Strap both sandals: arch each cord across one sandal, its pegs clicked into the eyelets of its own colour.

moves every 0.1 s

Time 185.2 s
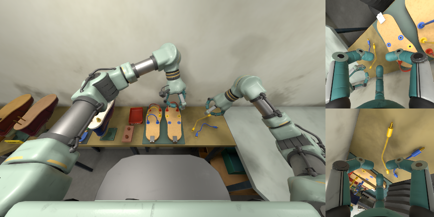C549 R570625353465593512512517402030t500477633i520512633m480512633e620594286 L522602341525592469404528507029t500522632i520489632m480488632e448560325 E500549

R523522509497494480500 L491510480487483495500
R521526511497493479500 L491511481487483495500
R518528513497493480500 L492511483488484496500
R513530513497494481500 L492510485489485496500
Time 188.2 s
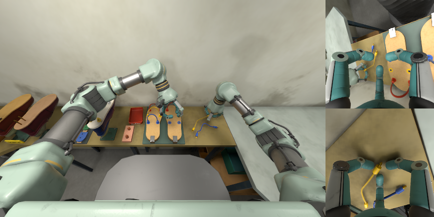C549 R580646360500600504543503410027t500479633i519511632m482511632e609598294 L519608333542581460410533473029t500522632i520489632m480488632e434572322 E500549

Rt500505500
Rt500504500i496498501m503498501
Rt500504500i496497500m503498501
Ri496497500m503498501
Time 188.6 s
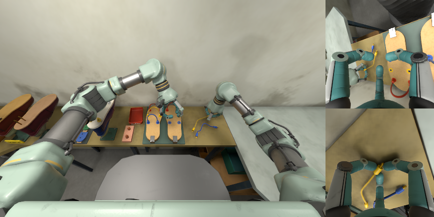C549 R580645360500600504543504410017t500484633i514508632m485509632e609598294 L519608333542581460410533473029t500522632i520489632m480488632e434572322 E500549

Rt500499500i496497501m499500501
Ri496498500
Rt500501499i498499499m502499499
Rt500505497i497498497m505497497
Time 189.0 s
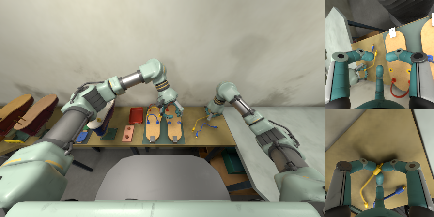C549 R580646360500600504543504410016t500483633i511507632m485509632e609598294 L519608333542581460410533473029t500522632i520489632m480488632e433572322 E500549

Rt500507496i495497496m508496496
Rt500506497m506496497
hold
hold
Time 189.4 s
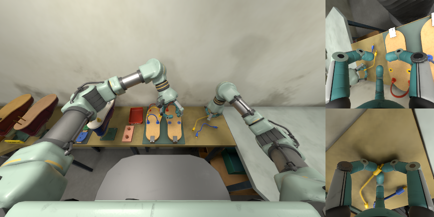C549 R580646360500600504543504410012t500485632i511507631m488508631e609599294 L519608333542581460410533473029t500522632i520489632m480488632e433572322 E500549

R497489497502501501500i496496497
R495477495504501503500 L498499500500500501500
R492462494507501505500t500504498i498496498m502497499 L497499501
R490453492509500506500t500503498i499497499m501497499 L496498501501500502500
